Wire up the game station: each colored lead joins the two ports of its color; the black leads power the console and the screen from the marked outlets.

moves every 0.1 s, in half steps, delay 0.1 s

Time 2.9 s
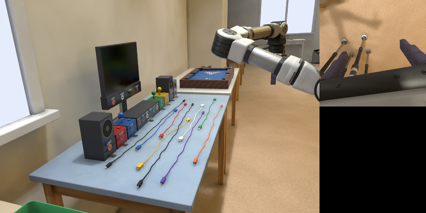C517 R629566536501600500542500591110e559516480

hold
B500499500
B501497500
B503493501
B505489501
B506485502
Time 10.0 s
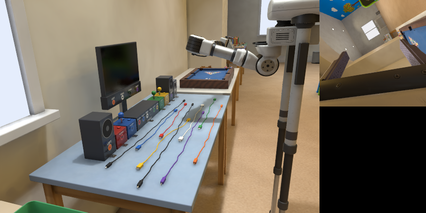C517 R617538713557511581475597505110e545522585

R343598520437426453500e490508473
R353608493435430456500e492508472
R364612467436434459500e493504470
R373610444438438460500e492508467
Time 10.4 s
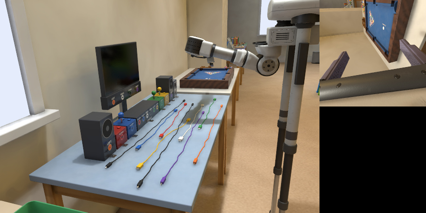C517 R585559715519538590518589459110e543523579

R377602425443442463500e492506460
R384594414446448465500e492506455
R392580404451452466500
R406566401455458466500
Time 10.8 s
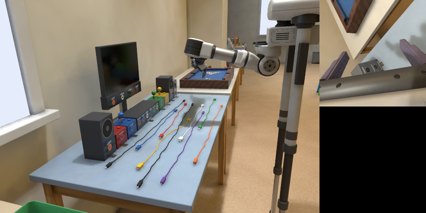C517 R560579699501569572559558444110e542525571

R424554402461464467500e497506451
R441544408466470468500e499500455
R456536415471474471500e500502458
R468526425474478473500e499506462
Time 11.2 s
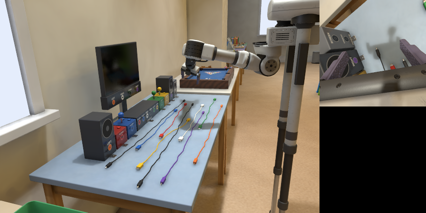C517 R546590679504585552583526450110e541526561

R478520435480482476500e500506469
R486514450485486479500e501502475
R492510460487490483500e501504479
R494506471491494488500e501502487
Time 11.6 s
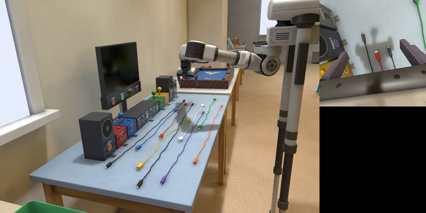C517 R542594666513590541591506459110e541527554

R496502484495496492500
R498502492
hold
hold
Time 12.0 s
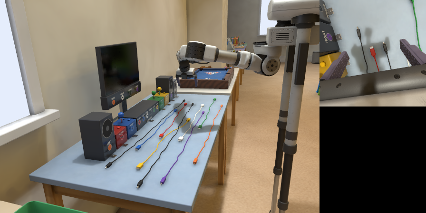C517 R541594663517591539592500461110e541528552

hold
R494516513500500500460
R486536524500500500460
R476558539500500500460
R469572547e490542555
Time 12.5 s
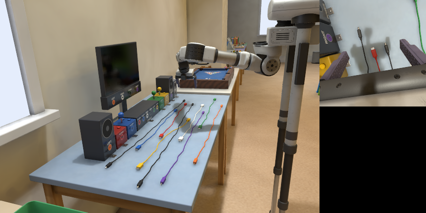C517 R540598665517591539592500461110e540531554

R468574549
R471568543500500500460
R478552533502498501460
R484534523501498503460
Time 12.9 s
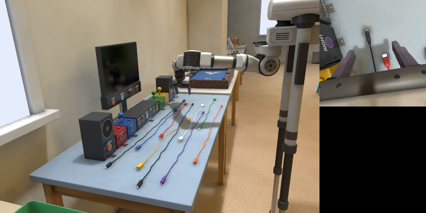C517 R534612675517591538592499460072e538541565

R491514511501500503464
R498504503500500500500
R500500500
hold
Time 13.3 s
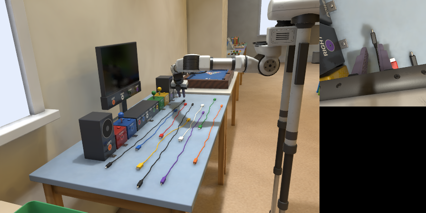C517 R532617678517591539592500461022e538544569

R502502501
R506512509
R513526517e502504520
R515536521
